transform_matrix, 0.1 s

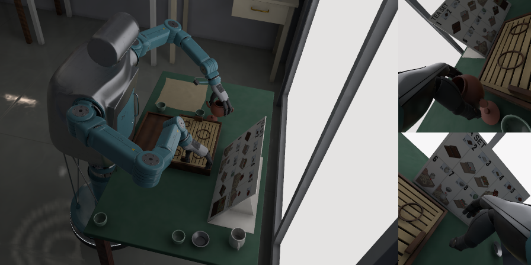R 479 -78 121, 0 0 -100, 100 -4 0, 69, tips 15 5 124, 21 88 125, 4 89 125. L 506 312 102, 0 0 -100, -87 49 0, 80, tips 15 1 124, 21 -94 125, 4 -94 125. Base. Camera 602 -1047 1280, -9 70 -71, 97 21 8
right matrix: 0.045 0.999 -0.001 0.479 0.999 -0.045 -0.001 -0.078 -0.001 -0.001 -1.000 0.121; gripper: 0.069; thumb: 0.015 0.005 0.124; index: 0.021 0.088 0.125; middle: 0.004 0.089 0.125
left matrix: -0.491 -0.871 0.000 0.506 -0.871 0.491 -0.001 0.312 0.001 -0.001 -1.000 0.102; gripper: 0.080; thumb: 0.015 0.001 0.124; index: 0.021 -0.094 0.125; middle: 0.004 -0.094 0.125
base: 0.000 0.000 0.000

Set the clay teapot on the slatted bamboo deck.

right matrix: 0.045 0.999 -0.002 0.479 0.999 -0.045 0.000 -0.078 -0.001 -0.002 -1.000 0.121
left matrix: -0.706 -0.708 -0.001 0.509 -0.708 0.706 0.000 0.284 0.001 0.000 -1.000 0.102; gripper: 0.065; thumb: 0.015 -0.030 0.122; index: 0.020 -0.074 0.126; middle: 0.005 -0.082 0.124
